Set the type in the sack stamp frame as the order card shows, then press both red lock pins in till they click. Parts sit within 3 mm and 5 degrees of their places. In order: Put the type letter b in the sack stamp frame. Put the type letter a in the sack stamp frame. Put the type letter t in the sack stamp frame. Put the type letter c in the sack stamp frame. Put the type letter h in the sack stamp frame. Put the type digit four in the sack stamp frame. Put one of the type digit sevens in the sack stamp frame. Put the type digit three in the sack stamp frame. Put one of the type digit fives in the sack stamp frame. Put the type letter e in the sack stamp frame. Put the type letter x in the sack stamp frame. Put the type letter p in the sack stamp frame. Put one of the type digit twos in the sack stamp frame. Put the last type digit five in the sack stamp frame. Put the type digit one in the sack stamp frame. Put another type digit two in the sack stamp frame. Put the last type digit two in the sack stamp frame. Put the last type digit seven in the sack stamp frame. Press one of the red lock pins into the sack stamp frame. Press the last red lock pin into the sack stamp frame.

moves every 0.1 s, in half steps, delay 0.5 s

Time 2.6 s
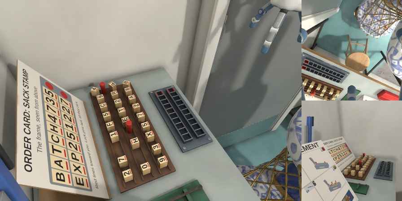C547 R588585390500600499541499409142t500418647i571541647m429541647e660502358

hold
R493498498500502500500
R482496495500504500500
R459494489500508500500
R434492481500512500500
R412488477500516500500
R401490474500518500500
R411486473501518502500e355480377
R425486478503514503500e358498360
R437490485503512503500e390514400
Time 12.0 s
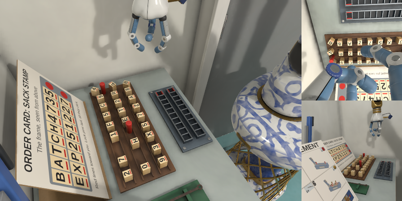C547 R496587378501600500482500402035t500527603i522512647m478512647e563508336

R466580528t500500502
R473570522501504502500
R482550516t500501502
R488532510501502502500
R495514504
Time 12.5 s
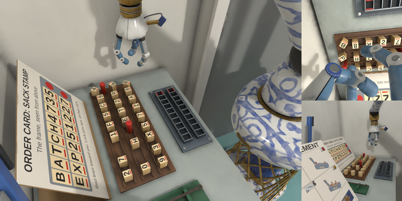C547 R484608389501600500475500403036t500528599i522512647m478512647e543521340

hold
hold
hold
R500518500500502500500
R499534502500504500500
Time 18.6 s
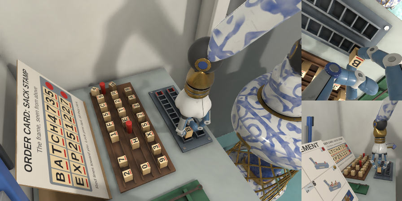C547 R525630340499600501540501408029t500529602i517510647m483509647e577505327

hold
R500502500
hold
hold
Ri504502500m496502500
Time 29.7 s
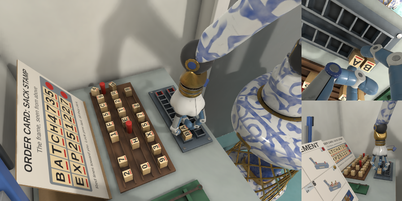C547 R523635345500600500537500407036t500529602i522512647m479513647e570508327

R408472534500502500500
R393486539
R393494539e417548492
R393500541
R394504538501502502500
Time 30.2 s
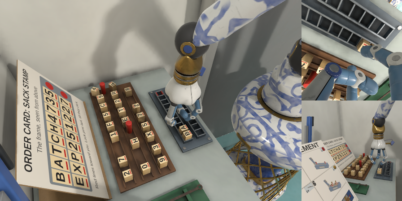C547 R518624347500600500537500407036t500529602i522512647m479512646e574506329

R402512536
R415518530
R443522520
R468524511
R488514503
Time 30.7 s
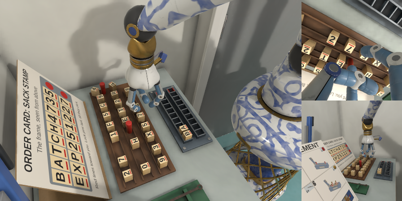C547 R490622356501600500536500407036t500529602i522512647m479512646e555516328

hold
hold
hold
R502510499500498500500
R502518499500494500500e494510493
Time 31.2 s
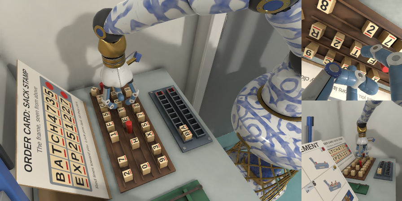C547 R474627362501600500535500406036t500529602i522512647m479512646e540528332

R502524499
R499524498
R500522500
R500518500
R500514500
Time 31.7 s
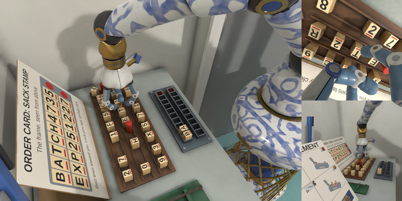C547 R474629362500600500536500407036t500529602i522512647m479512646e540528332

R500510500
hold
hold
hold
Ri495497500m505497500
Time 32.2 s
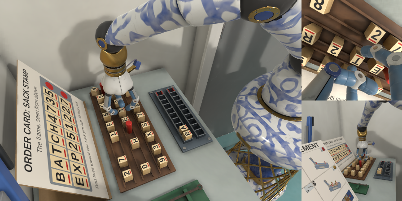C547 R474634362500600500537500407036t500529602i522512647m479512646e538531331

hold
hold
hold
Ri496499500m502499500
Ri495499499m503498499
Ri493499498m504498499
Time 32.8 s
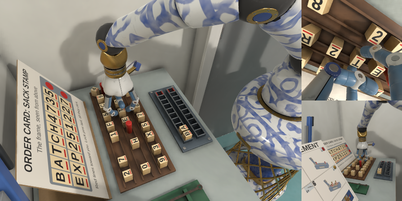C547 R474635362500600500537500407033t500529602i520511647m481511647e537531331

Rm505498498
Ri493499497m507499498
Ri493500497m508500498
hold
hold
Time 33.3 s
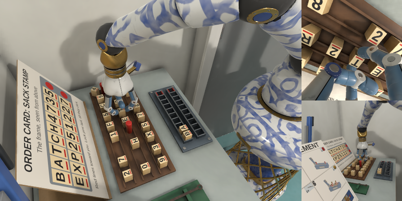C547 R474635362500600500537500407029t500529602i517509647m482509647e537531331

R500488500
R502474499
R502450499
R506434498
R529434494e541460492
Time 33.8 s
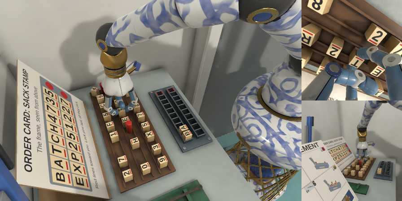C547 R474635362500600500537500407029t500529602i517510647m483509647e537531331

R558448486500500500500
R581468477501500502500
R595486475
R601496474502498499500e580448490
R603500473502498499500e582454495
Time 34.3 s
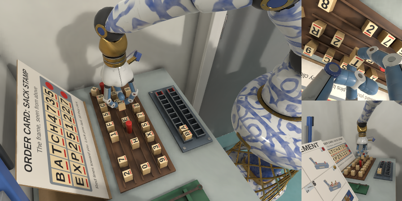C547 R475624361500600500537500407029t500529602i517510647m483510647e541526332

R601506474e580458504
R599512474502500499500e576462512
R588520475502500499500e562470512
R573528479502498499500e542480509
R544528487e515494502
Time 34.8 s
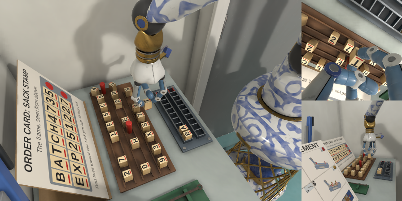C547 R498618356497600501538502408029t500529602i517510647m483510647e560512329

R521524494e498502494
R506514500
hold
R500500500
hold
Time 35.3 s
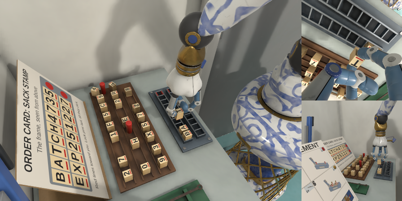C547 R520623350496600502539503408029t500529602i517510647m483510647e578503332

hold
hold
R500510500497500505500
R498520501496500507500
R499522502
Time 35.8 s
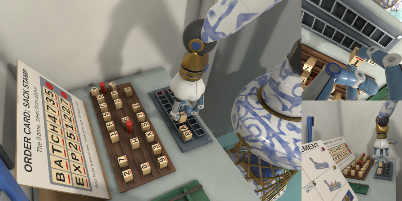C547 R522625350497600502539503408029t500529602i517510647m483510647e577503332

R500520500
R502518499
R500516500
R500514500
R500514500
R500514500
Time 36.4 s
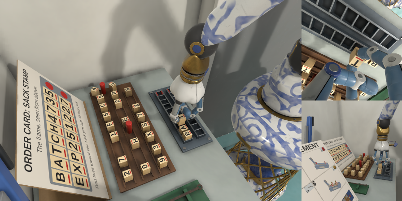C547 R521628350494600500539503408029t500529602i517510647m483510647e575504333

R500512500
hold
hold
hold
R500500500i504502500m496503500
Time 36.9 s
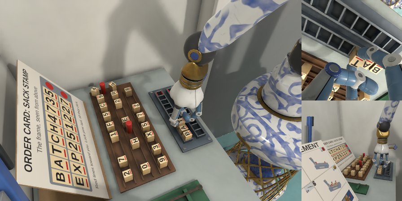C547 R521633350494600501539503408029t500529602i517510647m483510647e571505332

Ri507504500m493504500
Ri509505500m491505500
Ri505503500m495503500
Ri501500500m500500499
Ri497498500m503498499
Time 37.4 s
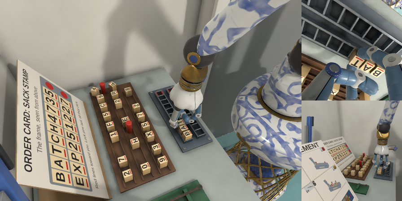C547 R521634350494600500539503408029t500529602i517510647m483510647e570506332

hold
Rm502499500
hold
hold
R500486500
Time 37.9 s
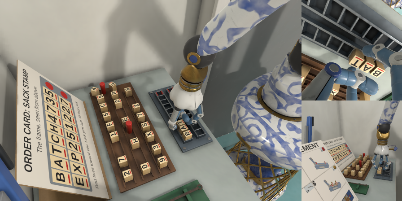C547 R521634350494600500539503408041t500529602i524514647m475514647e570506332

R496472501
R479454506e523490502
R456442513e512496497
R427452523499502498500e478512490
R404470529501502496500
R391488533
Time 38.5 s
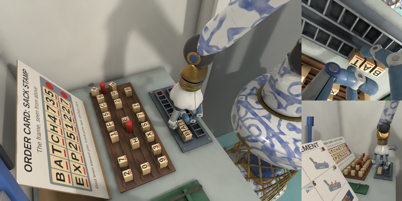C547 R521633350494600500539503408036t500529602i521512646m478512647e571506332

R388496532501500498500
R393498533499500498500
R390500531499502498500e415560508
R390502531e416566513
R390504531499502498500e419570523
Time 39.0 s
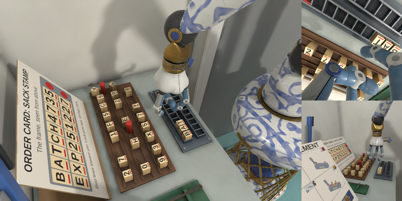C547 R507622354495600500538502408036t500529602i521512646m478512647e568507331

R398510529e424570532
R412520525498500501500e435568535
R440524517
R469522509
R488514503
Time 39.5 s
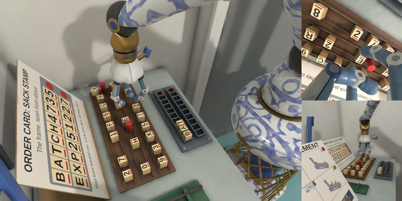C547 R478622361499600501537501407036t500529602i521512646m478512647e545523331

R496506501501500502500
hold
hold
R498508499
R498518499
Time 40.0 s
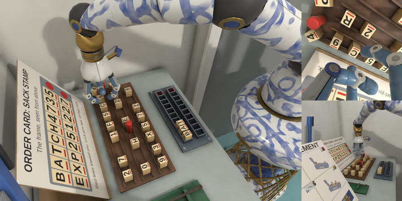C547 R459626367501600500537500407036t500529602i521512646m478512647e531538338

R498524499
R500524500
R500522500
R500518500
R500514500
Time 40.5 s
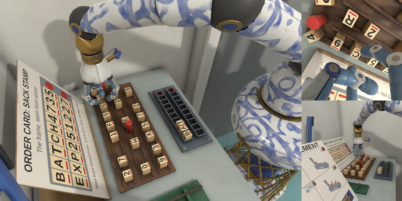C547 R458628367500600500537500407036t500529602i521512646m478512647e530539338

R500510500
hold
hold
hold
hold
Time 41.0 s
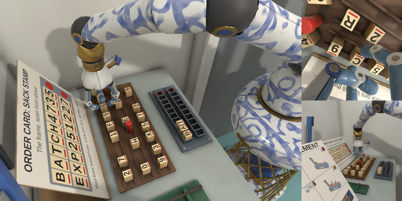C547 R458634367500600500537500407036t500529602i521512646m478512647e529541338

Ri495497500m505497500
hold
hold
hold
Ri497499500m504499499
Ri496499499m505499499
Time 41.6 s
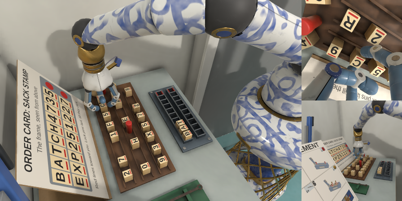C547 R458635367500600500537500407036t500529602i521512647m478512647e528542338

Ri495499499m506498498
Ri495499498m507499498
Ri494499497
Rm508499497
hold
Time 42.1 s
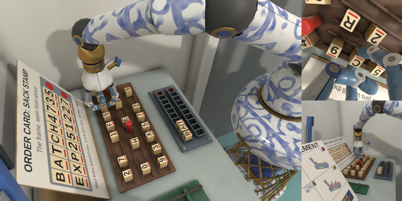C547 R458635367500600500537500407030t500529602i518510647m482510647e528542338

hold
R501490502
R501474502
R502450499
R510434497e519468495
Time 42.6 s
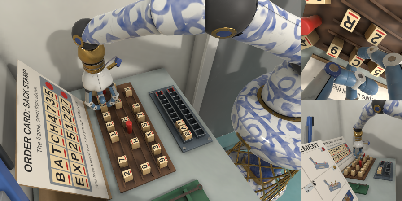C547 R458635367500600500537500407029t500529602i517509647m483509647e528542338

R540436493e536450481
R569448487e556434472
R590466481500498500500e568428470
R598484478e573432473
R602494479e574438477
